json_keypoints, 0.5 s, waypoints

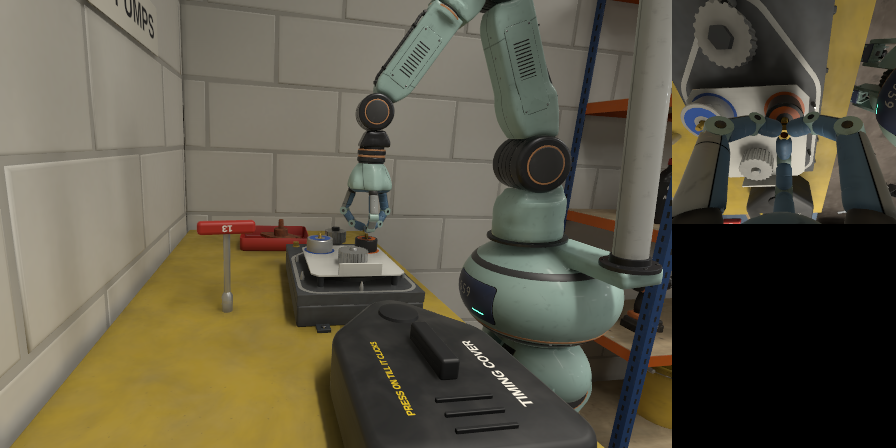R 330 -37 978, 0 0 -100, -85 53 0, 8, tips 0 -11 131, 10 6 131, -11 6 131. Base. Camera 547 748 1161, -18 -96 -21, -98 17 5
{"arm": {"points": [330.3, -36.9, 1097.9, 341.7, -44.5, 977.9, 318.1, -29.7, 977.9], "thumb": [0.0, -11.3, 131.3], "index": [10.3, 6.0, 131.5], "middle": [-10.9, 6.3, 131.5]}, "base": [0.0, 0.0, 0.000]}

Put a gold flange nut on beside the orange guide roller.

{"arm": {"points": [329.4, -37.2, 1094.2, 338.3, -42.8, 974.3, 321.3, -32.3, 974.2], "thumb": [0.0, -0.2, 122.6], "index": [-5.0, -3.1, 117.9], "middle": [4.6, -2.6, 118.0]}}
